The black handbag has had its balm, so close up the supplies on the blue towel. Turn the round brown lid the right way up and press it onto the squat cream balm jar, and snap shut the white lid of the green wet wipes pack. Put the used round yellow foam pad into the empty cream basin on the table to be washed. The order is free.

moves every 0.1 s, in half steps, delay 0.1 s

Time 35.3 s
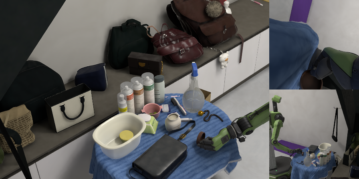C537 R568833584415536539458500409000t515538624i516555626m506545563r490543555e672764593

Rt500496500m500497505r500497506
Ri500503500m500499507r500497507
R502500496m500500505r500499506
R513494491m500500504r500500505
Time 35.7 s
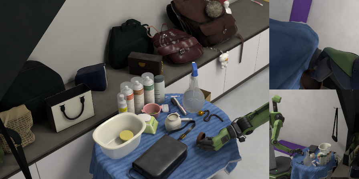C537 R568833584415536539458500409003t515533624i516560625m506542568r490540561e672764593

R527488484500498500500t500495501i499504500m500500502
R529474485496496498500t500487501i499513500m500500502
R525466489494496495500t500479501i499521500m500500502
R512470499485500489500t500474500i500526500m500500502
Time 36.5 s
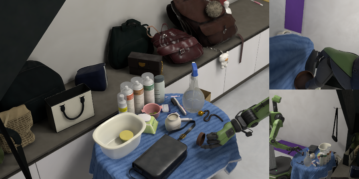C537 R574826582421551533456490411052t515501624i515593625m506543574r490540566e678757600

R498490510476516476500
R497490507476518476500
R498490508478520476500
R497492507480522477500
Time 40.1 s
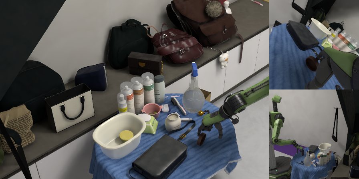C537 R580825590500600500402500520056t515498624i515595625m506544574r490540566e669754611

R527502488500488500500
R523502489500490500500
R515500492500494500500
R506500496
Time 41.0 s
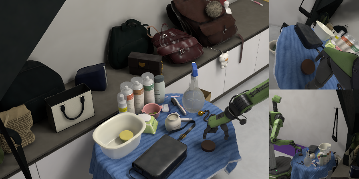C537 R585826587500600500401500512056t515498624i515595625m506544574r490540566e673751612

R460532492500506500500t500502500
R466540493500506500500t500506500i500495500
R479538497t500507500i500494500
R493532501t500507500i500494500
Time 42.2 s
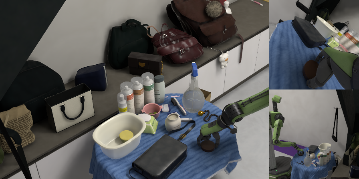C537 R577837586500600500401500516039t515510624i515584625m506544572r490540563e668762600

R500498500m500500497
R500488500m500500497r500500497
R501474498
R501462498m500500497r500501497
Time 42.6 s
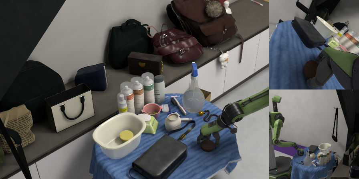C537 R577836586500600500401500516039t515510625i513584625m506544568r490540560e668761601

R500456500502500501500
R500460500
R500470500m500500497r500501498
hold
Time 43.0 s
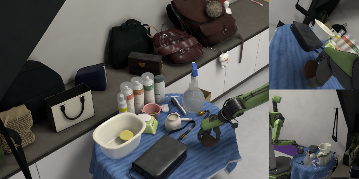C537 R577827586499600501401499516039t515510625i513584625m506544566r490541557e668758606

R500496500
R500500500500500500500t501536492m500501499r500501500
hold
R500498500
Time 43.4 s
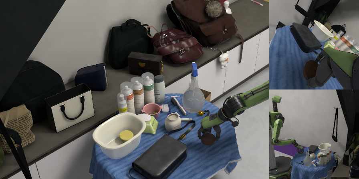C537 R577825586499600501401499517039t515510625i513584625m506544563r490542556e668758607

R497484503500502500500
R491472509499508502500
R476474522500518500500
R463482533500526500500
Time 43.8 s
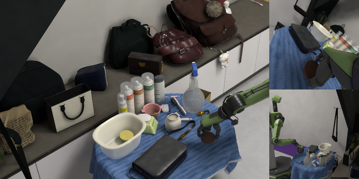C537 R576822587499600501402499519039t515510625i513584625m506545563r490543556e668756609

R453484540500532500500
R451486543500534500500
R450486545500534500500
R450484545502536501500
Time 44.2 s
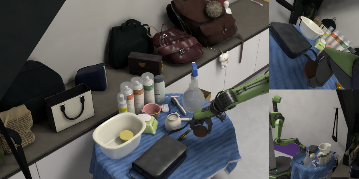C537 R567819594500600501408499540039t515510625i513584625m506545563r490543556e659757611

R450484545502536501500
R449484547502534501500
R449484547502534501500
R452484546502534501500t500536492
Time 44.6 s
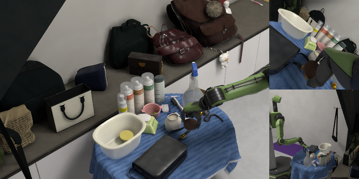C537 R558816603500600501420499560039t515510625i513584625m506545563r490543556e647760611

R452484546500536500500
R452484546500534500500
R453484544500532500500
R456484542500530500500
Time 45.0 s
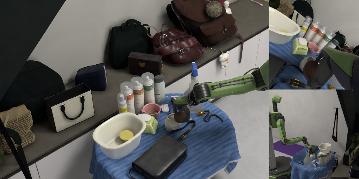C537 R548813612500600501438499578039t513510624i513584625m506545563r490543556e635761609

R468488531500524500500
R479492521500516500500
R492496512t504536492i505464492
R497496505
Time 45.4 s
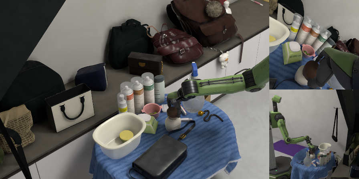C537 R539811620500600500455500589039t512510624i513584625m506545563r490543556e625760607

hold
hold
R500512500500496500500
R500524500500490500500
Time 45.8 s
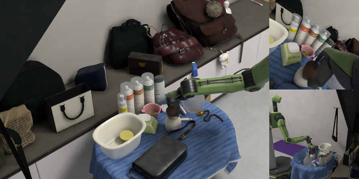C537 R539811621500600500456500590039t512510624i514584625m506545563r490543556e624760607

R503528499500488500500
R501524498500490500500
R500520500500490500500
R500518500501490503500
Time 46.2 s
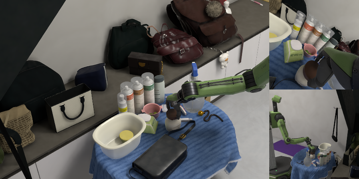C537 R539815621500600500450500587039t512510624i514584625m506545563r490543556e626761606

R500518500499492502500t505536492
R500518500500494500500
R500518500500494500500
R502518501
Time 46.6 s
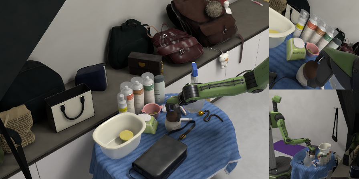C537 R539820621500600500444500583039t514510624i514584625m506545563r490543556e627761606

R505520503
R505524503499500497500
R505524503499500497500
hold
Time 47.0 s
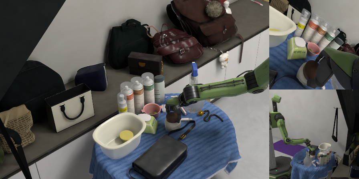C537 R539821621499600500442500582039t514510624i513583625m506545563r490543556e627762605

hold
hold
R505512503499502497500
R504504502499504497500
R504498502501506498500
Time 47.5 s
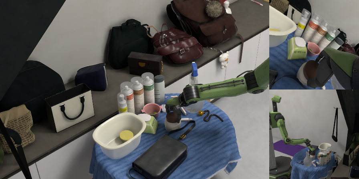C537 R539821621499600500442500582039t514510624i513583625m506545563r490543556e627762605

R502490501
R501486498500504500500
R497482497500504500500
hold
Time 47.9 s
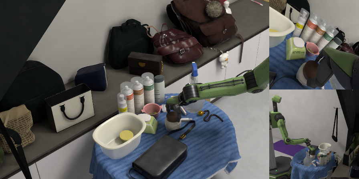C537 R539820621500600500445500584039t514510624i514583625m506545563r490543556e627761606

R498492499
hold
hold
hold
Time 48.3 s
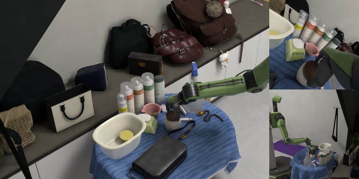C537 R539818621500600500446500584039t514510624i514583625m506545563r490543556e626761606

hold
R500504500
R500510500500498500500
R501512498500496500500
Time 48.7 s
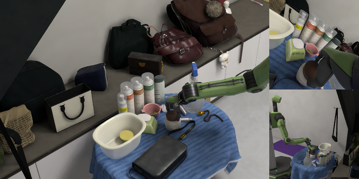C537 R539818621500600500446500584039t514510624i514583625m506545563r490543556e626761606

R501510498500496500500t502528496i503473496
R501506498t501510500i501491500
Rt500499500i500501500
Rt500498500i500502500
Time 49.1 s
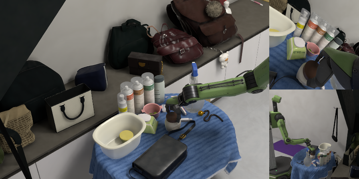C537 R539820621500600500444500583040t514509624i514584625m506545563r490543556e627761606

Rt500497500i500503500
Rt500496500i500504500
Rt501489499i501511500m500499505r500498504
Rt501492500i501507500m500498507r500497506
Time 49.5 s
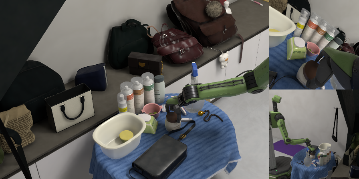C537 R539821621500600500444500583045t514506624i514587625m506545563r490543556e627762606

Rm500499509r500497507
Rt500499500m500500506r500499506
Rt500501500m500501504
Rm500500502
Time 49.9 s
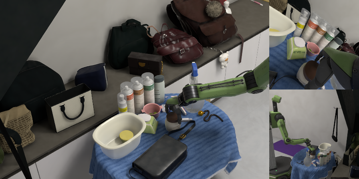C537 R539821621500600500444500583056t515498624i515594625m506543572r490540563e627762606

Rr500500501
Rm500500501
R500498500
R500486500502500501500
R501470498504502502500
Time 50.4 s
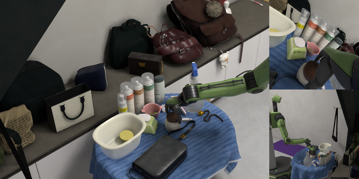C537 R539820621500600500444500583055t515499624i515594625m506544574r490540566e627762606

R503454497504506500500
R505446494504510500500
R509444491502518501500
R513448486498526499500
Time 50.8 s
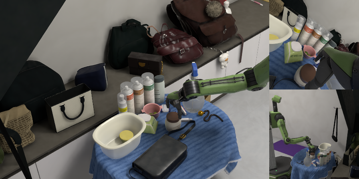C537 R540810620499600502449498586055t515499624i515594625m506544574r490540566e627760608

R514450484498530499500
R513456486498526499500
R510466492498520499500
R507478494498514499500
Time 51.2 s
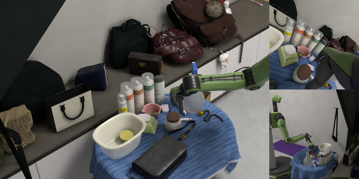C537 R542800617500600500466499594055t515499624i515594625m506544574r490540566e625759608

R504490495
R501496498500502500500
R500500500
hold
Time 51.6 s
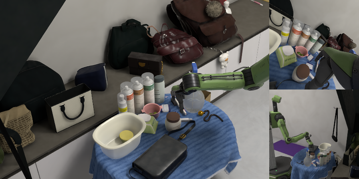C537 R543798616500600500471500596055t515499624i515594625m506544574r490540566e623759608

hold
hold
hold
hold
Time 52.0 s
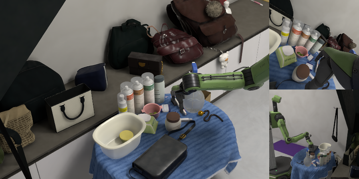C537 R543798616500600500471500596055t515499624i515594625m506544574r490540566e623759608

hold
hold
hold
hold
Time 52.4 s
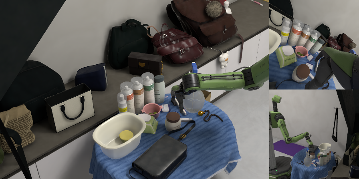C537 R543798616500600500471500596055t515499624i515594625m506544574r490540566e623759608

done
